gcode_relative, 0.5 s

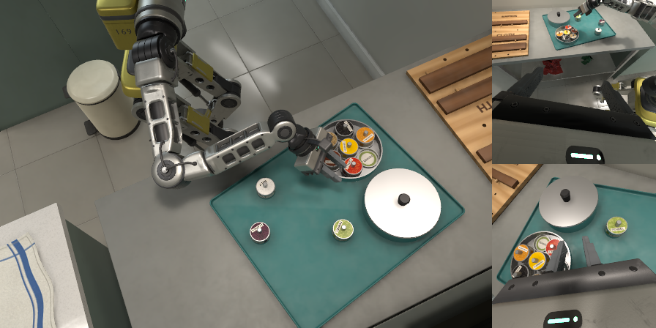R 510 -472 119, 68 -26 -69, -36 -93 0, 32. L 377 163 347, 18 -80 -58, -98 -12 -13, 110. Camera 374 -933 1142, -9 43 -90, 100 2 -9

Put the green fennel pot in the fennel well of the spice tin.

T1 G91 G1 X8.8 Y-103.9 Z-7.4 A0.0 B0.0 C-8.6 S31.6
